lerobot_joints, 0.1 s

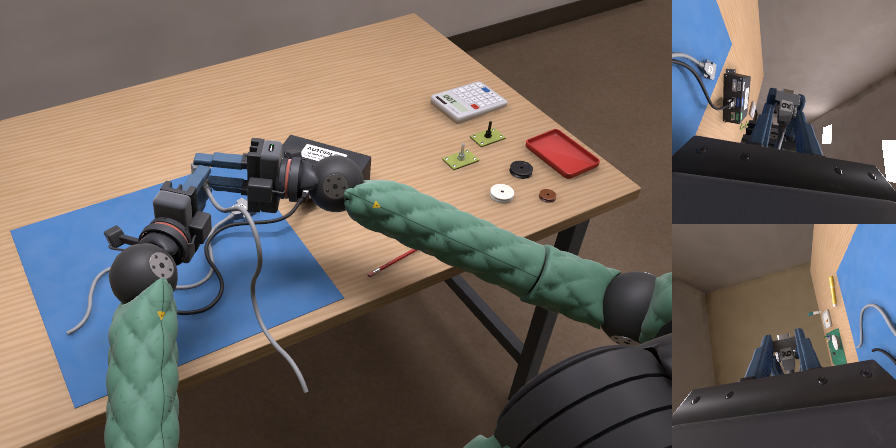R joints 40 -3 -51 82 -115 18 57, 827 383 195, 43 90 5, 0 5 -100, 31. L joints 6 41 -1 110 -89 30 44, 796 391 195, 82 -58 -3, 0 -4 100, 29. Torso joints 720. Camera -109 539 948, 68 -28 -68, -36 -93 2
{"right_j1.pos": 39.5, "right_j2.pos": -2.5, "right_j3.pos": -50.5, "right_j4.pos": 81.6, "right_j5.pos": -114.7, "right_j6.pos": 18.4, "right_j7.pos": 57.4, "right_grip.pos": 28, "left_j1.pos": 5.7, "left_j2.pos": 41.2, "left_j3.pos": -0.7, "left_j4.pos": 109.5, "left_j5.pos": -88.6, "left_j6.pos": 29.6, "left_j7.pos": 43.9, "left_grip.pos": 26, "t1.pos": 719.9}

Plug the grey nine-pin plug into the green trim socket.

{"right_j1.pos": 39.5, "right_j2.pos": -2.5, "right_j3.pos": -50.4, "right_j4.pos": 81.6, "right_j5.pos": -114.8, "right_j6.pos": 18.6, "right_j7.pos": 57.6, "right_grip.pos": 45, "left_j1.pos": 5.6, "left_j2.pos": 41.2, "left_j3.pos": -0.7, "left_j4.pos": 109.6, "left_j5.pos": -88.7, "left_j6.pos": 29.6, "left_j7.pos": 44.0, "left_grip.pos": 0, "t1.pos": 719.9}
